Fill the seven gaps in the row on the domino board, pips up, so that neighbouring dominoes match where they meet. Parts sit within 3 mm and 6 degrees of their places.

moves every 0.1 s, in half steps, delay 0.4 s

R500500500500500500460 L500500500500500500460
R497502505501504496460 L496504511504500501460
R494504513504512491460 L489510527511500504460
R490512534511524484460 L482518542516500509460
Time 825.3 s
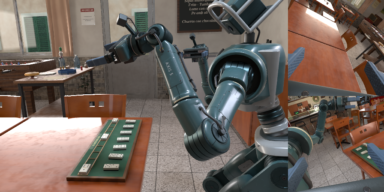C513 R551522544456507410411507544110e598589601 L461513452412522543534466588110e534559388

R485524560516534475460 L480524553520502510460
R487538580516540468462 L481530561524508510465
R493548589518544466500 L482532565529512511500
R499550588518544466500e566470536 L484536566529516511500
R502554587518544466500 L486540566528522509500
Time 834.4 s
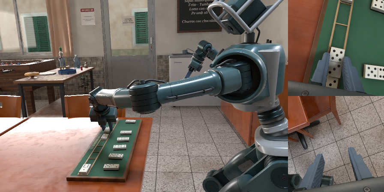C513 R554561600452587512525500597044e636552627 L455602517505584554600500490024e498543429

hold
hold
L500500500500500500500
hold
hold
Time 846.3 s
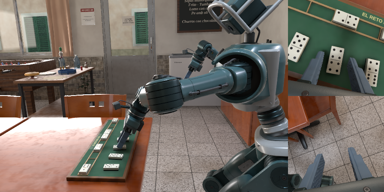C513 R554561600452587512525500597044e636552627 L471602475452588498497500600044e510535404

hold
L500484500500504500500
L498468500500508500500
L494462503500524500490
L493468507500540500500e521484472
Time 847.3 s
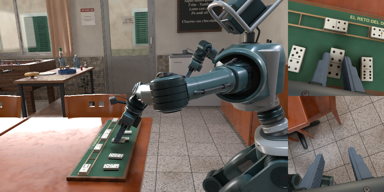C513 R554561600452587512525500597044e636551627 L468595477454588514530500596024e514532399

L473500519500556502500e494498503
Re502498502 L475500519500556500500e492496510
L475500517500556500500
L475498517498556502500
L475500517498556502500
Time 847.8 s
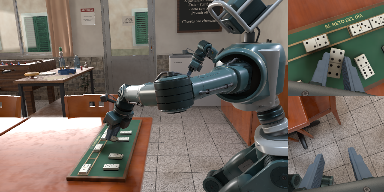C513 R554561600452587512525500597044e636551627 L462595482465587534570500572024e515532398

L477504517500556502500
L479508516500556502500
L484510513500552502500
L490512510500546500500
L493510505500532500500
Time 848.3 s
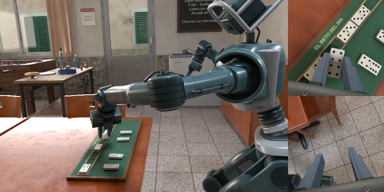C513 R554561600452587512525500597044e636551628 L454596487489587548598500522024e510533404

L496506503498516502500
L498502500498506502500
L500500500500502500500
hold
hold
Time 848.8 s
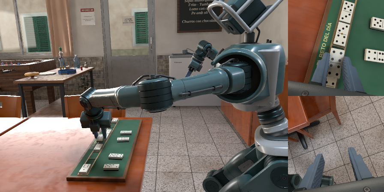C513 R554561600452587512525500597044e636551628 L452598489504587549600500492024e505536412

hold
L501504504500502500500
L502508510
L502510510500502500500
L503510506
L503512504
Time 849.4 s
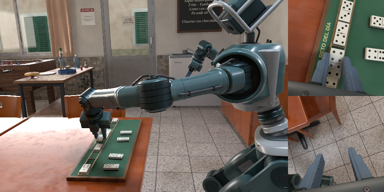C513 R554561600452587512525500597044e636551628 L452598489504587549600500491024e504536412

L500512502
L500512500
L500512500
L500510500
L500508500
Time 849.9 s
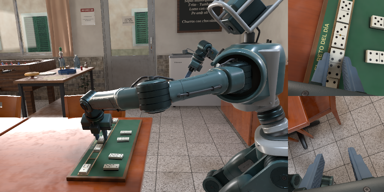C513 R554561600452587512525500597044e636551628 L452602491505587549600500490024e504537413

hold
hold
L500500500
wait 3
L500500500500500500510
L500500500500500500509
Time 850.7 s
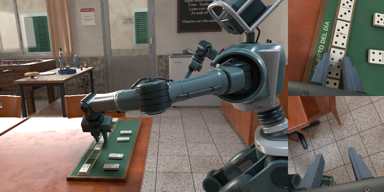C513 R554561600452587512525500597044e636551628 L453603491505587549600500490024e504538414

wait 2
L500492500500500500511
L500474500500498500500
L502458502500488500500
L505456507500466500500
L513464514500450500500
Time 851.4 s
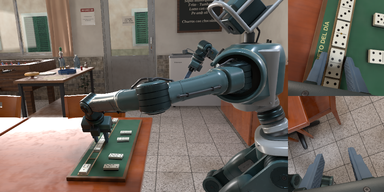C513 R554561600452587512525500597044e636551628 L453603491505587549600500490033e504538414

L525480524502442500500
L532494530502438500500
L539500533502438500500
L540500537502438500500
L542500537502438500500
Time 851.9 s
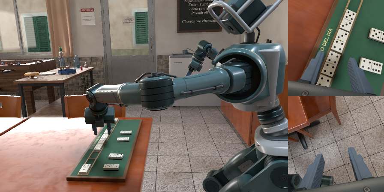C513 R554561600452587512525500597044e636551628 L455594493491587548598500518044e507533408

L541498535502436500500e477492539
L541500535502436500500e471492552
L539502535502436500500e467498572
L539504533502436500500e467502582
L539506531502438500500
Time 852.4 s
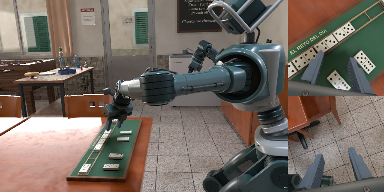C513 R554561600452587512525500597044e636551628 L467593503463587534568501573044e504531413

L531510525502442500500
L521512516502450500500
L512510510502468498500
L507506503500484498500
hold
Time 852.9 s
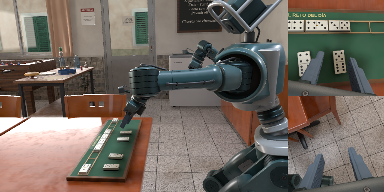C513 R554561600452587512525500597044e636551627 L476594511450586511523500597044e496532433

L500500500500498500500
L500500500
hold
L500502500
L496508501
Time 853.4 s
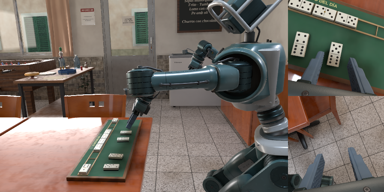C513 R554561600452587512525500597044e636551627 L479596513449586501502500600044e495533439

L490516500
L484526499500502500500
L481532497
L485526499
L492514500500500500473
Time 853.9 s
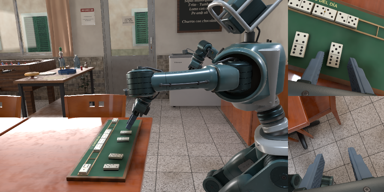C513 R554561600452587512525500597044e636551627 L478598513449586500501500600044e495534439

L496506501
hold
hold
L500500500
hold
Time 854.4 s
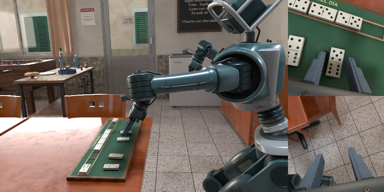C513 R554561600452587512525500597044e636551627 L474603512449586501502500600026e495537439

hold
L500500500500500500490
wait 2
L500484500500504500500e500486498
L500468498500510500500e501476484
L493464487500526500500e506476456
L486470470500544500500e518480423
L477484443500556500500e534486390
L468494419500560500500e552492368
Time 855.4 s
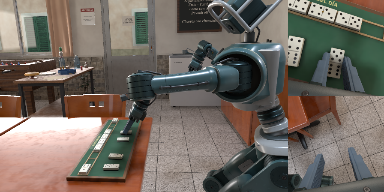C513 R554561600452587512525500597044e636551628 L474601512449586502504500600024e495534438

L461498404500562500500e567498371
L458498400498562502500e572494388
L462500406498556502500e568496410
L465500413498552500500e555500438
L468500417498550500500
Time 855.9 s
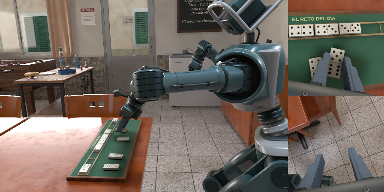C513 R554561600452587512525500597044e636551628 L467596496458587527553500585024e506531409

L468500417498550502500
L469502414498550500500
L467504413498554500500
L467508413498558500500
L474510426498558500500
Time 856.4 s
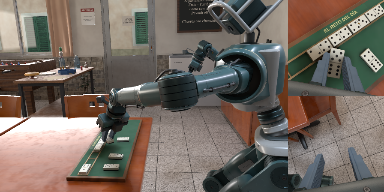C513 R554561600452587512525500597044e636551628 L458596471475586544587500550024e520531392

L479512443498554500500
L487510464500538500500
L495506483500520502500
L499502494500508502500
hold
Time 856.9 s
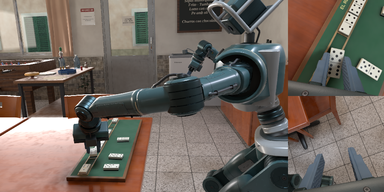C513 R554561600452587512525500597044e636551628 L450597452497586550600500507024e518533395

hold
hold
hold
L499502506500502500500
L498506513500504500500
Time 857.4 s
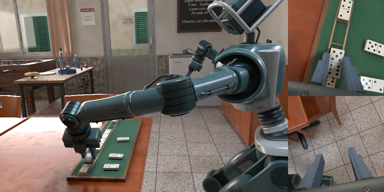C513 R554561600452587512525500597044e636551628 L449598448504586551600500493024e516534396

L499508515498504500500
L500510510
L501510506
L500512502
L498512500
L498512500
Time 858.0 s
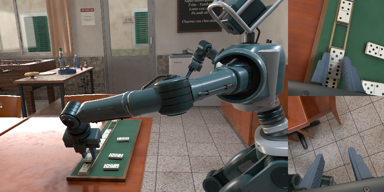C513 R554561600452587512525500597044e636551628 L449600451505586550600500490024e515534398

L500510500
L500506500
L500504498
hold
hold
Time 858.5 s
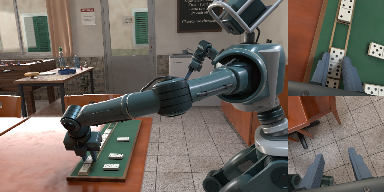C513 R554561600452587512525500597044e636551628 L449603451505586550600500490024e514535398

L500500500500500500500
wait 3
R489500498500502500500 L500500500500500500510
R474502493 L500498500500500500520
R452510471500504502500e423516503 L500480500
R438520443500506502500e396506500 L502456500500496500500
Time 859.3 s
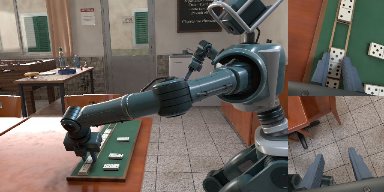C513 R554561600452587513525500597044e636551628 L449603451505586551600500490024e514535398

R435528417502508502500e382496498 L512428500500488500500
R438536402502508502500e373486486 L524404499500480500500
R435538396500506502500e373478477 L547394501500476500500
R430538401500506502500e376470467 L567400501500474498500
R425538404500508502500e377468454 L580410501500472498500
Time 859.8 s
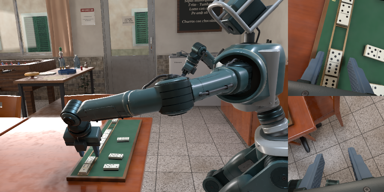C513 R541565589452586515530500595044e613554628 L450594451503586551600500494044e517533395

R423538405500508500500e380476437 L584422502502472500500
R423536405500506500500e390480427 L584442502502472500500
R421536405500506502500e404492423 L578458501500474498500
R421536405498506502500e413506409 L564472502500476498500
R420538403498506502500 L549486503502478498500
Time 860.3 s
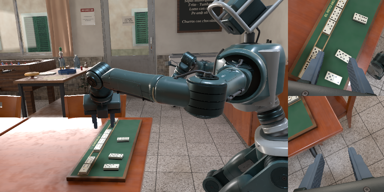C513 R519576559452585520537499593044e579547616 L470567451488586549598501522044e535532382

R420538403498506502500 L529496501502486498500
R421538405498508502500 L512498500500492498500
R423536409498508500500 L504500501
R429534416498506500500
R441528428498506502500
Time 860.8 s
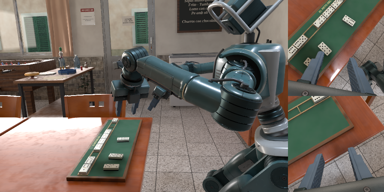C513 R497586534452584524543499590044e556547591 L483561451480587546591500540044e546536377

R457522447
R474514468498502500500 L500500500
R487508484498502500500
hold
hold
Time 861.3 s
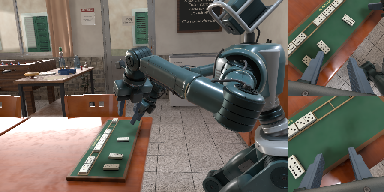C513 R481593515452584527549499587044e547549565 L483561452480587545591500541044e547536377

hold
B500501504
B502504514
B504509529
B505513544
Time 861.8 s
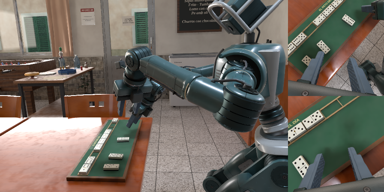C513 R480593514452584527549500587044e547549562 L483561452480587545591500541044e547536377

B506517556
B507519565
B507520569
B507521570
B507520568
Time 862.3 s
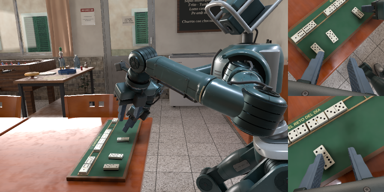C513 R475593494449584520538500593044e535549550 L486561432474587542585500552044e558536366

B506518562
B505515552
B504512540
B503508526
hold
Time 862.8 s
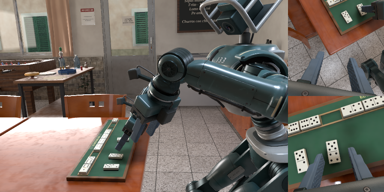C513 R473594448446584506511500599044e516549521 L500561392463587534568500574044e585536349

hold
hold
hold
hold
hold
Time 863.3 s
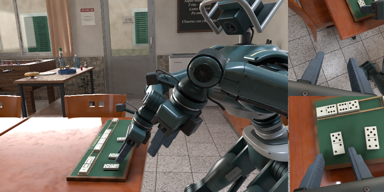C513 R474593438445584503505500600044e512549510 L505561383461587531563500578044e595536345

R492508502
R484516501
R470530502500502500500
R462538501500502500500
R468532504500502500500
R482518501500502500473
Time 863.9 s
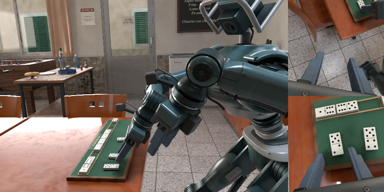C513 R473595438446584503505500600044e512550511 L505561383461587531563500578044e595536345

R492508500
hold
hold
hold
R500484500500498500500
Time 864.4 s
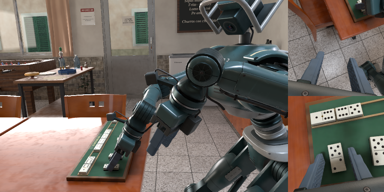C513 R466602439446584504507500600034e513552509 L505561383462587531563500578044e595536345

R498468500500492500500
R495464505500474500490
R492472512500456500500
R484484523500448498500
R478494533500442498500
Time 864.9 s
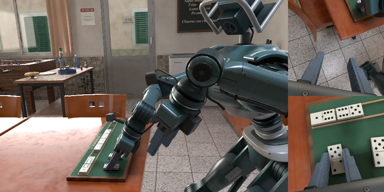C513 R465599438446584502504500600024e512550510 L505561383462587531563500578044e595536345

R473500538500440500500
R471502540500442500500
R471502542500442500500
R471502542500440500500
R471500542500440500500
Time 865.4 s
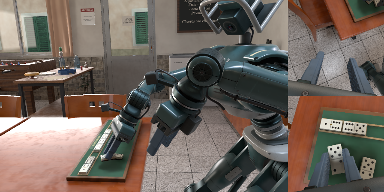C513 R461594444450584479462500592023e507549530 L505561383461587531563500578044e595536345

R473500542500442498500
R473504540500442500500
R475506537500440500500
R480508532500444500500
R488508523500452500500
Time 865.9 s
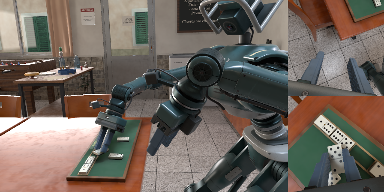C513 R453594457471584454416501555023e508549546 L505561383461587531563500578044e595536345

R494508513500466502500
R497506505500482502500
R498502502500492502500
hold
R500500500
